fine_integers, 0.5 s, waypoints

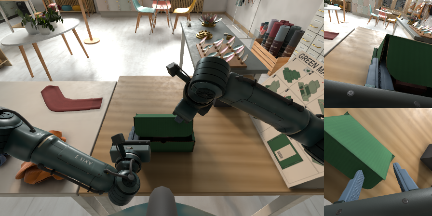R 466 -71 186, 49 8 -87, 73 -58 36, 61. L 463 91 93, 98 1 -20, 1 -100 0, 2. Base. Head 0 43. Camera 112 0 527, 73 0 -68, 0 -100 0
46561,-7052,18586,25533,13552,7305,6075,46322,9150,9255,-24279,-178,-19818,204,0,0,0,-4,7521

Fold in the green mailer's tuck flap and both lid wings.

46888,-1506,16454,20312,20386,3564,6075,46363,9184,9203,-24289,-234,-19769,20,0,0,0,0,7520
